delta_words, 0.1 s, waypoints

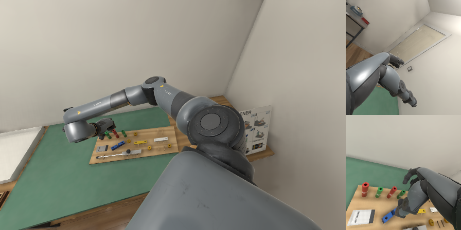R -376 557 382, -12 98 13, 29 -9 95, 28, tips 17 16 108, 27 77 109, 6 44 75, -13 40 67. L -516 130 -70, -26 2 97, 96 -11 26, 96, tips 17 13 122, 29 -106 123, 6 -107 125, -18 -107 121. Base. Head -57 48. Camera 1548, 0 74 67, 100 0 0

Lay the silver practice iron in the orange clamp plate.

R left 69 down 8 near 27 tipnear 5 ccw 11 tipright 5 open 1t500500500i500500500m500500499r500500499 L right 0 tipaway 0 E501500
